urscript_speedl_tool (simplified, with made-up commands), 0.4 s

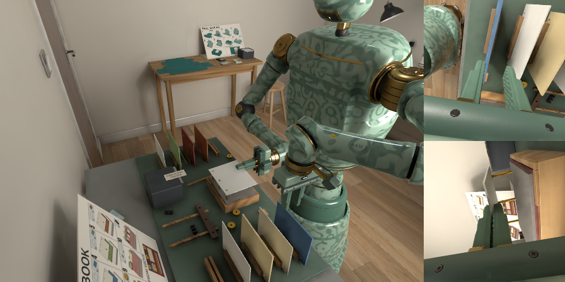R 88 611 759, -91 4 -41, 3 100 2, 1. L 199 521 497, -1 100 2, -91 0 -41, 26. Base. Camera 699, -1 54 84, 100 2 0

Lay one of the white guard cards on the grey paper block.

right: speedl(in_tool([0.001, 0.009, 0.002, 0.00, 0.00, 0.00]), a=5)
right: rq_move(255)
left: speedl(in_tool([0.092, -0.023, 0.050, 0.02, 0.03, 0.02]), a=5)
left: rq_move(195)
set_base([0.000, 0.000, 0.000])
